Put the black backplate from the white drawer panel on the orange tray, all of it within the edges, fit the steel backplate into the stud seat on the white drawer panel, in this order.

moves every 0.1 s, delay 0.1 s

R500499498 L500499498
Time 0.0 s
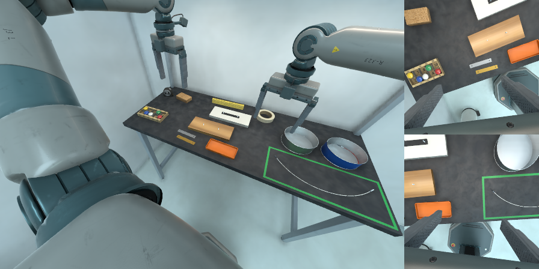C547 R568591345500600500579500438128e613522272 L467574394500600500579500438128e399501342

L499501498501501499500
L497504498502502498497
L493510497505504495500
L489518496507506491496
L486525494510509488500
L485530494512511486500
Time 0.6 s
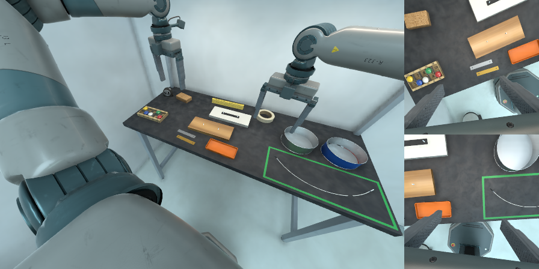C547 R567591345500600500579500438128e612522272 L465576394504600504577499436121e393506341

L486531494512511487495
L490528494511510490500
L494525495509508492500
L497522496508507494500e497609505
L497523497507507494491e504607501
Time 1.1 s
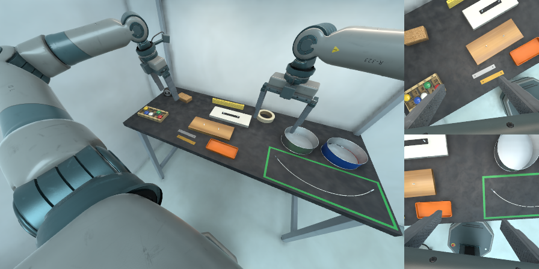C547 R568591345500600500579500438128e613522272 L460588393522596517567498426116e375543337

L495532497509509494500e506598490
L494543497512511493487e504597476
L503553500513514494500
L516556506513516497490
L533549512511517500500
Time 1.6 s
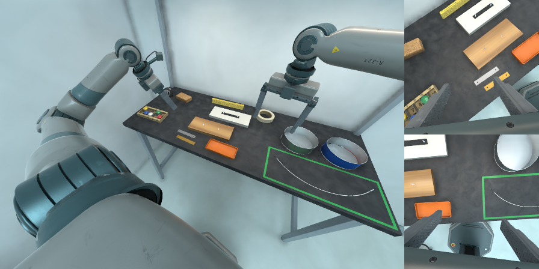C547 R568591345500600500579500438128e613522272 L459602392535590526556502417094e377585333

R502500499 L544539516509516504500e513498516
R502500499 L549527517507515505491e519484529
L546517516505513506500e527487534
L542511515504512506500e537505533
L540507515503512507492e548519533
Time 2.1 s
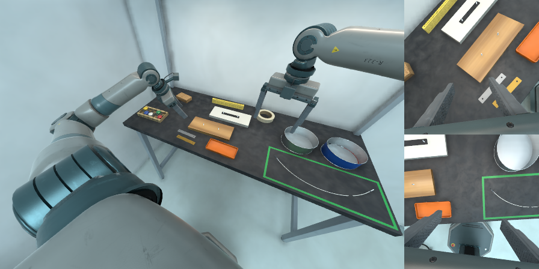C547 R568591345500600500579500438128e613522272 L473617398538588528538513408075e382588337

L545506516501513508500e563529536
L551505518501514510493e575527539
L558505519499516512500e585518542
L563504521499518514492
R500499498 L565503521497519515500e589489542
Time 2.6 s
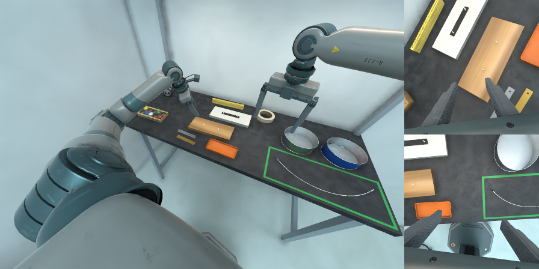C547 R568591345500600500579500438128e613522272 L493622405531592523517518403060e406596351

L564502520497519516492e584473540
L562503521496519516500e583467534
L560504521495519515494e587468527
L560507522495519514500
L561511522494520513500
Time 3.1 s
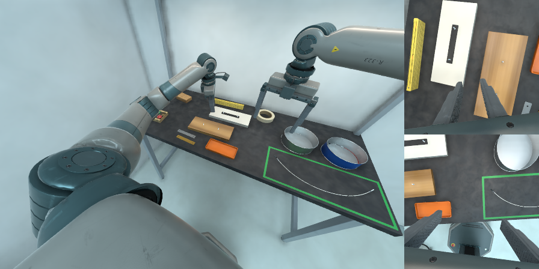C547 R567591345500600500579500438128e612522272 L518624414515598510487512402038e440589366

L559517520495519512500
L555523518496518509500
L544528514497514506500
L532532511
L519530507
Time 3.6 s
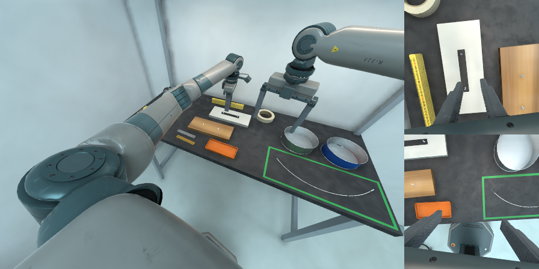C547 R567591345500600500579500438128e612522272 L540631422501600500461500408038e475579368

L510525504502501500500
L504516501
hold
hold
R501499498
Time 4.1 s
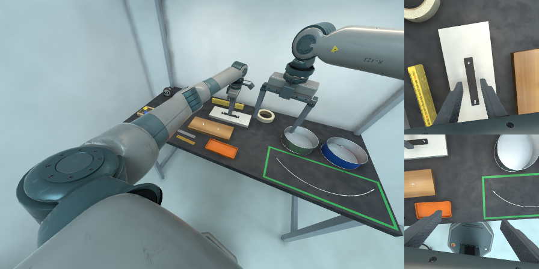C547 R567591345500600500579500438128e612521272 L546640425500600500458500409038e484579365

hold
hold
hold
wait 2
L499497497
hold
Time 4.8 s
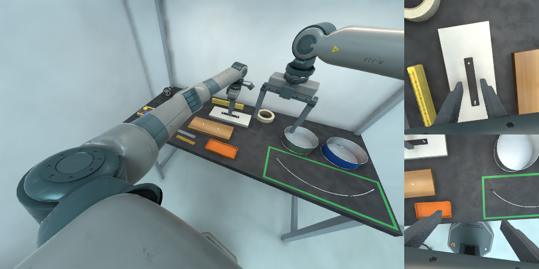C547 R567591345500600500579500438128e612522272 L546640425500600500458500409038e484580365

hold
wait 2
L500500498
L500502498
L500504498
L499505498
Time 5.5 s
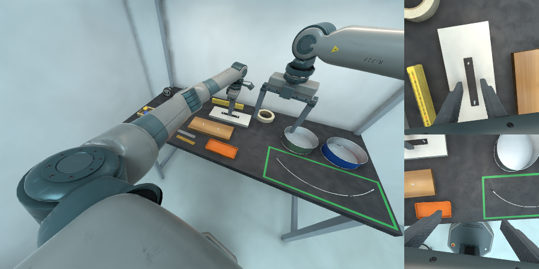C547 R567591345500600500579500438128e612522272 L546640424500600500458500409038e483580365

L499506498
L499506498500500500500
L500506498
L500506498
L500506498
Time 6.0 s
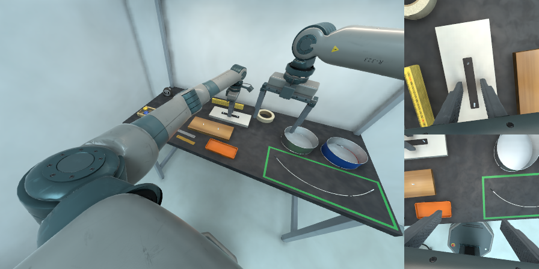C547 R567591345500600500579500438128e612522272 L545643424500600500458500409038e483581365

L500506498
L500505498
L500504498
L500498498
hold
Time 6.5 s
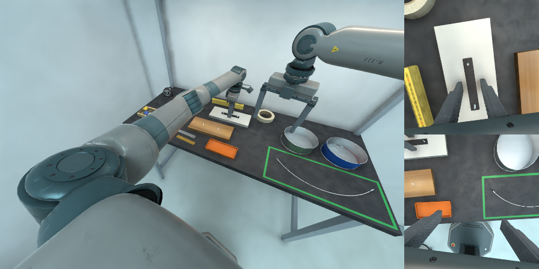C547 R567591345500600500579500438128e612522272 L546645425500600500458500409038e484582365

hold
hold
hold
hold
L499499498500500500462
L499499498
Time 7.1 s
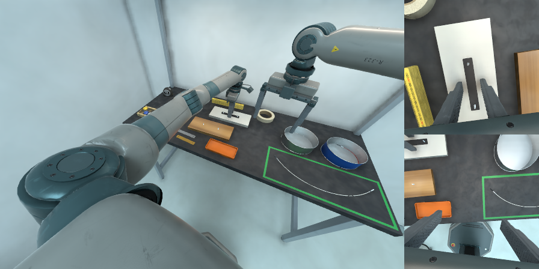C547 R567591345500600500579500438128e612522272 L546644424500600500458500409038e484582365

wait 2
L500498498
L500497498
L500495498
L500492498
L500490498
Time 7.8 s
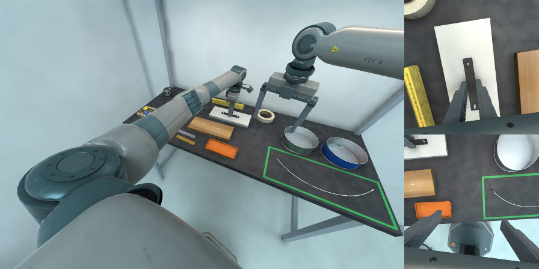C547 R567591345500600500579500438128e612522272 L545644424500600500458500409019e484581365

L500488498
L500489498
L500491498
hold
hold
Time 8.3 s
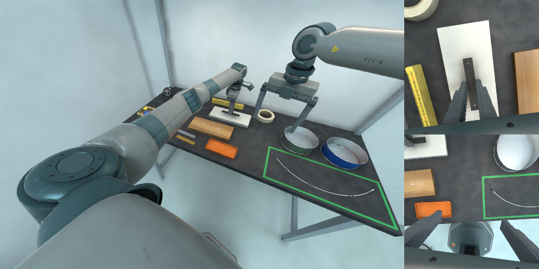C547 R567591345500600500579500438128e612522272 L545641424500600500458500409019e483580365

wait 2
L499493497
L498487493
L495482481
L490481466
L484485450500501500500
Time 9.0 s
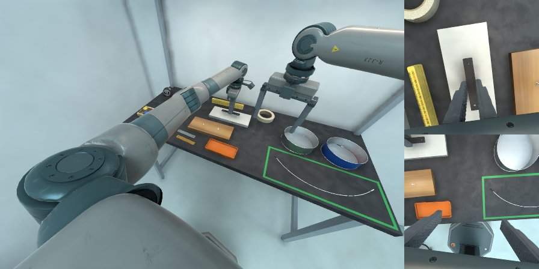C547 R567591344500600500579500438128e612522272 L545638423500600500458500409019e481580366

L480491439e450517504
L478496432e447505506
L478498429498501500500e447493507
L478500427e452485507
L478500426497502500500e459489504
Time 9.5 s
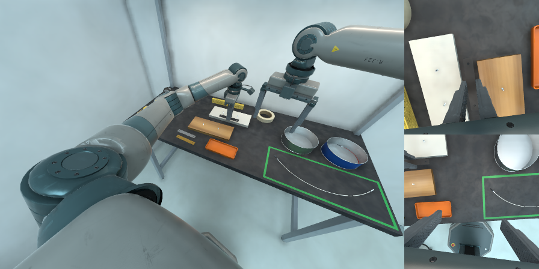C547 R567591344500600500579500438128e612522272 L538634402501600503457503410019e461585368

L478500427e466495501
L478500427e471495500
L478501428498501501500e476495500
L478503430
L481511440
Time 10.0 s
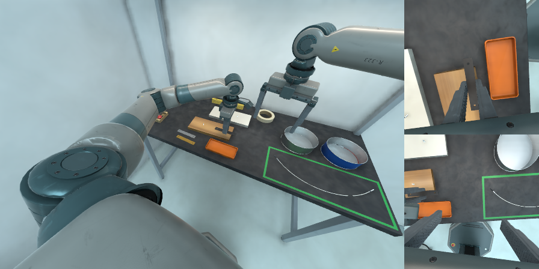C547 R567591345500600500579500438128e612522272 L531634377501600501456502410019e446582369

L486519453
L491523470
L496521483
L499514492
hold
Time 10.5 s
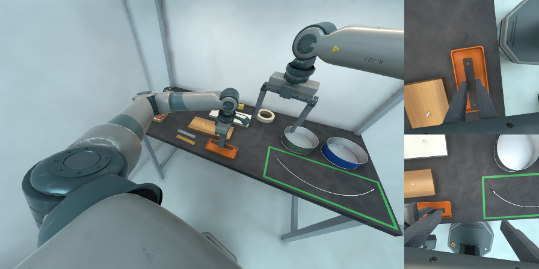C547 R567591345500600500579500438128e612522272 L524641357500600500455500411019e441585368

L500502498
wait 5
L501499499
hold
hold
hold
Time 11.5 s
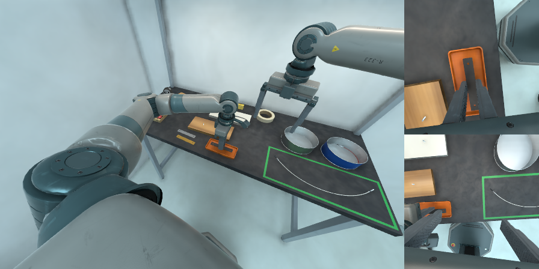C547 R567591345500600500579500438128e612522272 L524643357500600500455500411019e441586367

L501501500
L501503500
L501508500
L500511500
L500512500
L500509499501500500512
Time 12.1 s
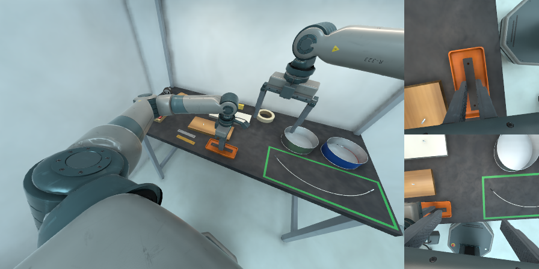C547 R567591345500600500579500438128e612522272 L525645357500600500455500411019e441587367

L500505499
hold
hold
hold
hold
L500493499
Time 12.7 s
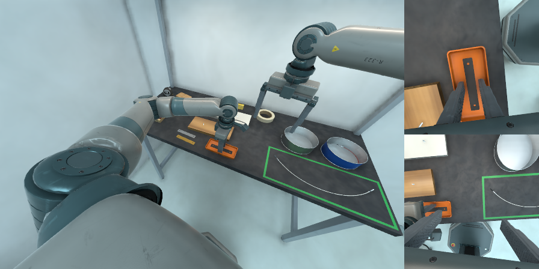C547 R567591345500600500579500438128e612522272 L525648357500600500455500411031e441588366

L499485499
L493471503
L484462508500501500500
L468466518
L453478526
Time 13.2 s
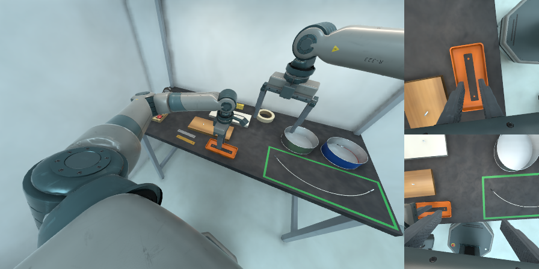C547 R567591345500600500579500438128e612522272 L522640359500600500455501411031e439585367

L441490533500501500500
L436496536
L435498537500502500500
L435499537
L436499537500502500500
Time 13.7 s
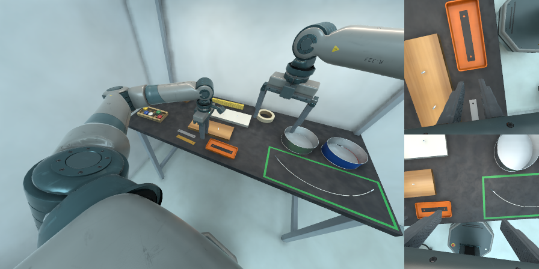C547 R567591345500600500579500438128e612522272 L499636372501600500453500412031e417577364

L438502535
L447511530
L459520523
L474524514
L486522507e494500496
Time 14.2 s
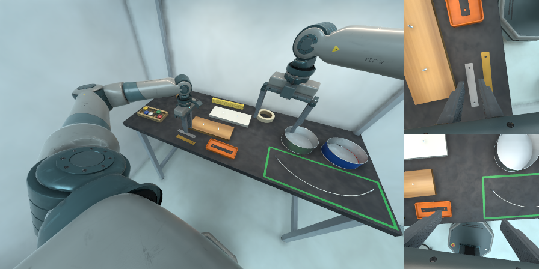C547 R567591345500600500579500438128e613522272 L478640385501600500452500412031e399571356

L495515502
hold
hold
hold
hold
L500500498
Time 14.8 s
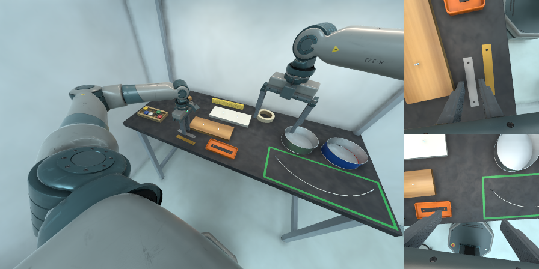C547 R567591345500600500579500438128e613522272 L476645387501600500452500412031e397571355

L501502499
L501505499
L501506499
L500506499
L500506499
L500506499
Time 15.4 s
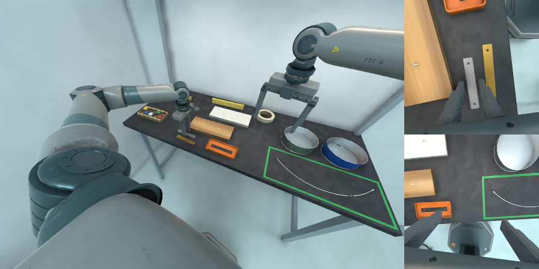C547 R567591345500600500579500438128e613522272 L476648387501600500452500412031e397572355

L500507498
L500506498
L500499499
hold
hold
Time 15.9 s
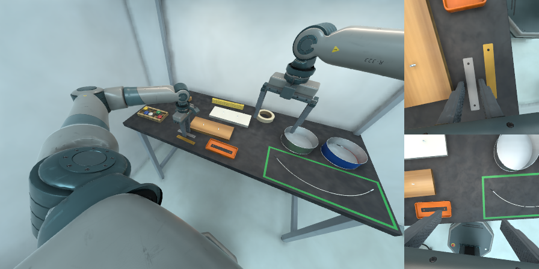C547 R568591345500600500579500438128e613522272 L476649387500600500452500412030e397573355

hold
hold
hold
L500499498500500500469
hold
hold
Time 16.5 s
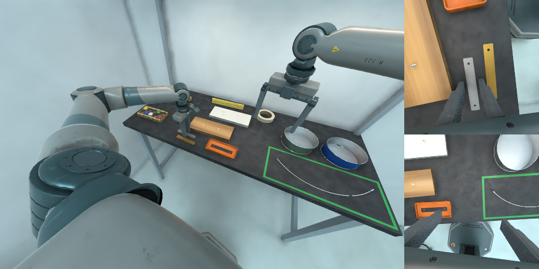C547 R567591345500600500579500438128e613522272 L476649387501600500452500412031e397573355

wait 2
L500497499
L500495499
L500491499
L500488499
L500488499
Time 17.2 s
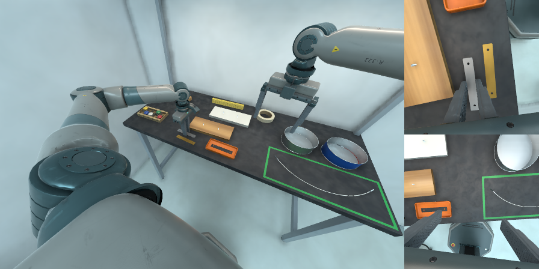C547 R567591345500600500579500438128e613522272 L476648387501600500452500412019e397572354

hold
hold
hold
hold
L501492498
L503484500
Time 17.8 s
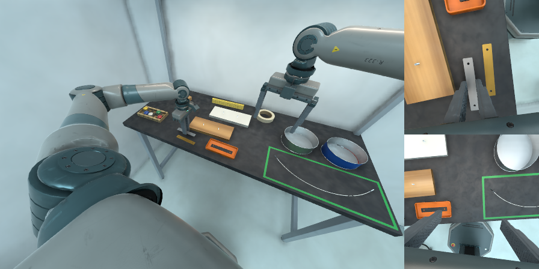C547 R568591345500600500579500438128e613522272 L476646387501600500452500412019e397572355

L511472505
L521466512500499500500
L537470522
L550480531500498500500
L559491536
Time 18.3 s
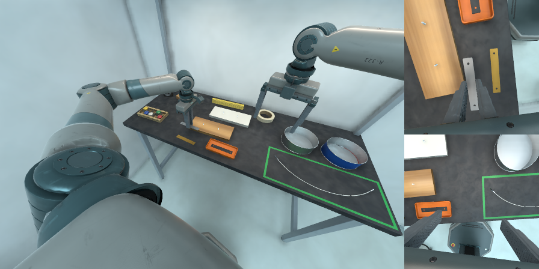C547 R568591345500600500579500438128e613522272 L483636391501600500453500412019e402571358

L563496539501498500500
L563498539502498500500e572508523
L563498539502497500500e575504520
L563498539
L564498540502498500500
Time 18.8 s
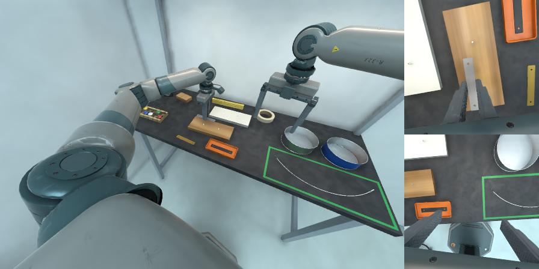C547 R567591345500600500579500438128e612522272 L507635407501600499455499410019e428575367

L564499540502498500500
L563500540502498500500
L559504537502498500500
L553508532502498500500
L537513523
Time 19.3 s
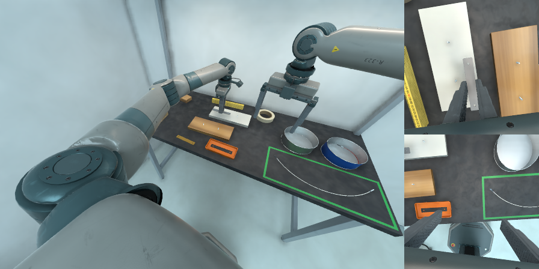C547 R567591344500600500579500438128e612522272 L532635422501600498458499409019e461574371

L522515513
L508512506
L502507502
hold
L500500498
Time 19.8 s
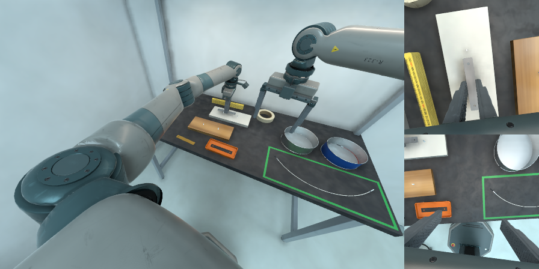C547 R567591344500600500579500438128e612521272 L539640428501600500459500409019e476573369

hold
hold
L501499497
L503499496
L507499494
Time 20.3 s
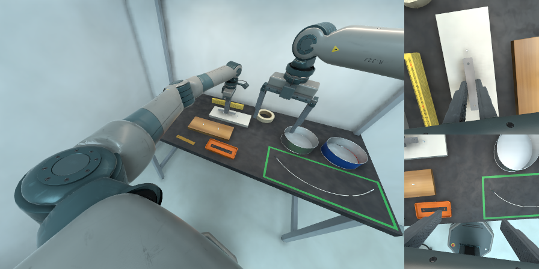C547 R567591344500600500579500438128e612522272 L539640427500600500459500409019e476574369

L511499493
L513499492
L514499491
L511499492
L508499494
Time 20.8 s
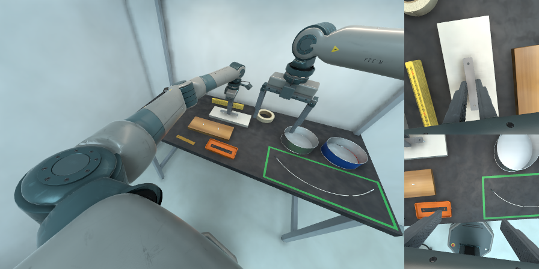C547 R567591344500600500579500438128e612522272 L544641425500600500459500409019e479574368

L505499496
hold
hold
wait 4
L499498497
hold
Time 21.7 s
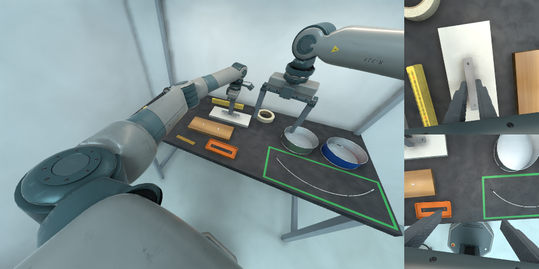C547 R567591344500600500579500438128e612522272 L546641425501600500459500409019e481574367

hold
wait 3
L500499498
L500500498
L500502498
L499503498
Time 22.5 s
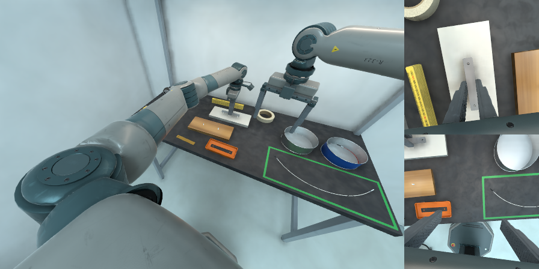C547 R567591344500600500579500438128e612522272 L545641424501600500459500409019e481574367

L499504498
L499504498
L500505498
L500505498
L500505498
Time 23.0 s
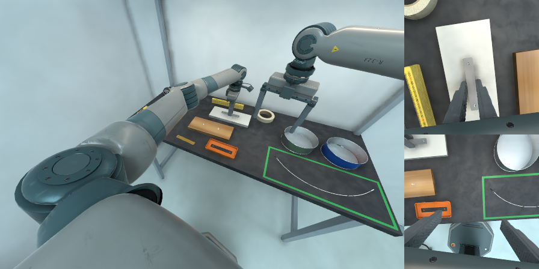C547 R567591344500600500579500438128e612522272 L545643424500600500459500409019e481575367

L500504498
hold
hold
L500499498
L500498498500500500515
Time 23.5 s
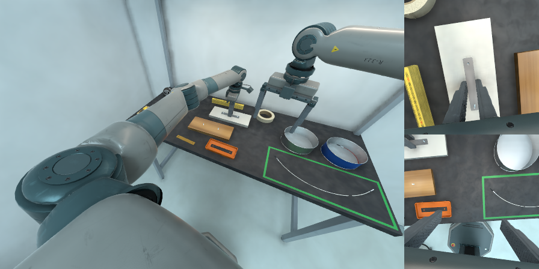C547 R567591345500600500579500438128e612522272 L545645425500600500459500409019e481576367

L500497498
hold
hold
L499497498500500500503
L499493498
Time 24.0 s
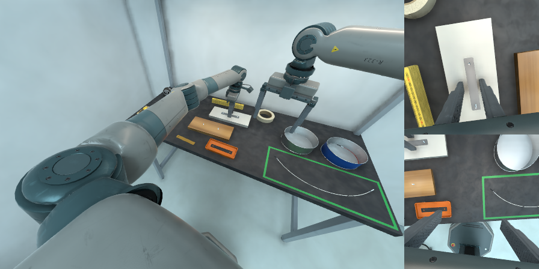C547 R567591344500600500579500438128e612522272 L545644424500600500459500409037e481576367

L500488498500500500509
L499477498e501486502
L497466498500500500513
L490455497
L483449495500500500508
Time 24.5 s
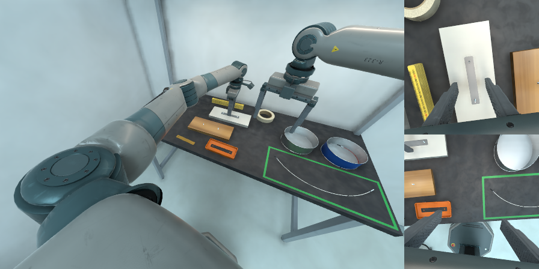C547 R567591344500600500579500438128e612522272 L545637424500600500459500409059e480573368

L476451495
L474457495500500500503
L478468495
L484478496
L491487496
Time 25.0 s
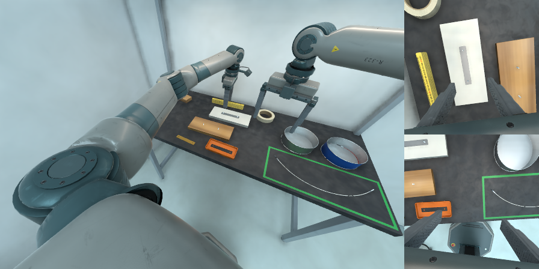C547 R567591345500600500579500438128e612522272 L537621423501600501459501409070e470566371

hold
hold
hold
hold
hold
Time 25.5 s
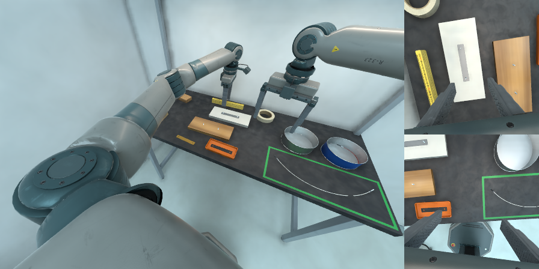C547 R567591344500600500579500438128e612522272 L535619423500600500459500409070e467565371

hold
hold
hold
hold
hold
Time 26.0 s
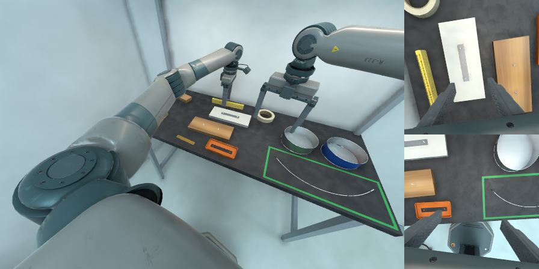C547 R567591344500600500579500438128e612522272 L535619423500600500459500409070e467565371

done
